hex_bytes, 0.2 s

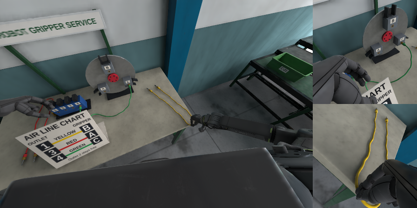R 251 685 264, -1 99 -17, -46 14 88, 0, tips 12 35 105, 19 39 105, 6 44 107, -8 35 47, -18 35 43. L -421 358 192, 48 88 -1, 33 -19 -93, 27, tips 12 -20 104, 20 -59 105, 5 -59 105, -8 -33 55, -18 -33 50. Base. Camera 702, 0 84 54, 100 0 0

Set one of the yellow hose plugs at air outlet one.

81472B82282B822813FFF800800800800800800800800800800800800800800800800800800800800800A9B800800800800800800800800800800800800800800800800800800
